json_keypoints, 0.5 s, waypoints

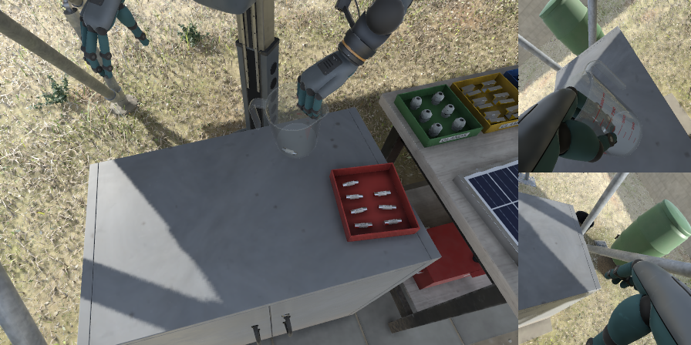R 435 14 248, 0 0 -100, 100 0 0, 96, tips 15 -12 123, 21 106 124, 4 106 125, -13 107 122, -28 104 102. L 287 389 149, 2 -3 -100, -79 61 -3, 0, tips 18 -41 124, 22 -55 125, 3 -49 124, -13 -49 122, -26 -54 109. Camera 755 562 650, -44 -31 -84, -52 85 -4
{"right": {"points": [435.1, 14.0, 367.8, 376.8, 13.8, 248.0, 492.8, 13.8, 247.7], "thumb": [14.9, -12.0, 123.1], "index": [21.1, 105.6, 124.2], "middle": [3.9, 106.3, 125.3], "ring": [-12.6, 106.7, 121.6], "little": [-28.2, 104.3, 102.2]}, "left": {"points": [284.3, 392.8, 269.3, 278.6, 395.4, 149.0, 294.5, 383.2, 149.7], "thumb": [18.4, -40.7, 123.7], "index": [21.9, -54.8, 125.3], "middle": [3.2, -49.4, 124.2], "ring": [-12.7, -49.2, 121.6], "little": [-26.3, -53.5, 109.0]}}

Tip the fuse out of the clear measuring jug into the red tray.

{"right": {"points": [434.8, 13.7, 367.7, 376.5, 13.6, 247.8, 492.5, 13.6, 247.5]}, "left": {"points": [300.4, 446.0, 285.7, 283.4, 459.7, 167.3, 294.1, 442.9, 165.5], "thumb": [13.3, -70.6, 107.7], "index": [19.7, -35.8, 115.8], "middle": [4.1, -44.1, 121.3], "ring": [-11.8, -44.4, 119.4], "little": [-26.3, -51.5, 108.0]}}
